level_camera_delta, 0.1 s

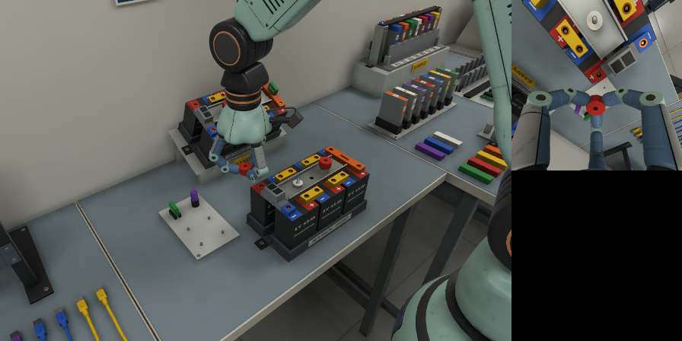R -24 437 549, 0 100 -1, -48 -1 -88, 20, tips 0 -19 132, 15 8 132, -15 8 132. Base. Camera 584, -1 62 79, 100 1 0

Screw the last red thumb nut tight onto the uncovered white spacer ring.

R532495502500463500485t500505497i492496495m507495496
